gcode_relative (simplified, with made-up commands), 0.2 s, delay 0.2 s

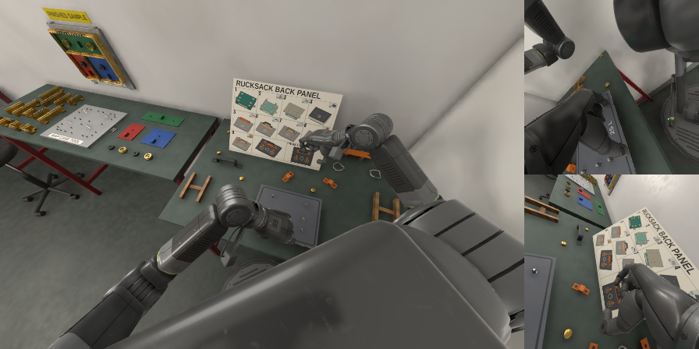R 363 -348 990, 7 4 -100, 95 31 8, 32, tips 15 15 109, 16 79 110, 6 44 74, -10 40 66, -21 39 60. L 174 -128 925, 10 -8 -99, 60 80 -1, 55, tips 15 1 125, 15 -94 126, 6 -44 74, -10 -40 66, -21 -39 59. Base. Head -23 55. Camera 56 -31 1464, 53 -22 -82, -39 -92 0

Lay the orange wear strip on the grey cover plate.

T1 G91 G1 X-0.9 Y-45.6 Z7.2 A0.3 B-0.2 C-10.2 S29.9
T1 M100 (index) 1.1 -1.1 -2.8
T1 M100 (middle) 0.0 -1.0 0.3
T1 M100 (ring) -1.0 0.0 1.0
T1 M100 (little) 0.6 0.0 -0.4
T2 G91 G1 X36.1 Y21.8 Z9.7 A0.5 B1.5 C10.1 S55.0
